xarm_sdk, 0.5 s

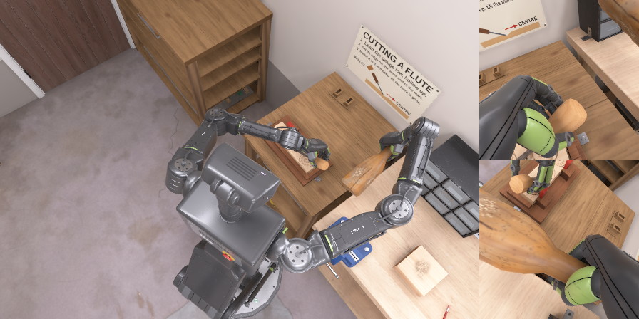R 581 -311 1085, -17 -35 -92, 24 89 -38, 0, tips 15 45 121, 22 48 125, 4 42 121, -12 47 122, -27 48 108. L 471 -105 983, -12 -38 -92, -93 36 -3, 32, tips 16 -21 124, 22 -69 126, 4 -68 126, -12 -64 121, -27 -65 109. Base. Camera -173 -203 2278, 33 26 -91, 59 -81 -2
right.set_servo_cartesian([581.2, -311.3, 1084.6, -157.7, -3.9, 163.5])
right.set_gripper_position(0)
right.move_thumb(14.7, 45.2, 121.0)
right.move_index(21.5, 48.0, 124.8)
right.move_middle(4.4, 42.1, 121.5)
right.move_ring(-12.2, 47.3, 121.9)
right.move_little(-27.2, 48.0, 108.2)
left.set_servo_cartesian([471.3, -104.7, 982.9, -178.2, -23.3, -111.6])
left.set_gripper_position(285)
left.move_thumb(15.8, -21.5, 124.4)
left.move_index(21.9, -69.3, 125.7)
left.move_middle(4.4, -68.0, 125.5)
left.move_ring(-12.2, -64.3, 120.7)
left.move_little(-27.3, -64.8, 109.0)
base.move(0.0, 0.0, 0.0)

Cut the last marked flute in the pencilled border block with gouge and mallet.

right.set_servo_cartesian([580.1, -310.5, 1086.2, -157.8, -5.0, 163.5])
right.move_thumb(24.5, 79.3, 100.9)
right.move_index(16.5, 10.5, 98.0)
right.move_middle(5.1, 36.1, 117.3)
right.move_little(-26.2, 47.1, 108.2)
left.set_servo_cartesian([471.4, -104.9, 981.6, -178.2, -23.3, -111.6])
left.set_gripper_position(151)
left.move_thumb(20.0, -59.6, 110.1)
left.move_index(20.5, -48.8, 119.2)
left.move_middle(4.8, -56.9, 121.2)
left.move_ring(-11.9, -61.7, 120.0)
left.move_little(-27.4, -65.4, 109.0)
base.move(0.1, 0.1, 0.0)
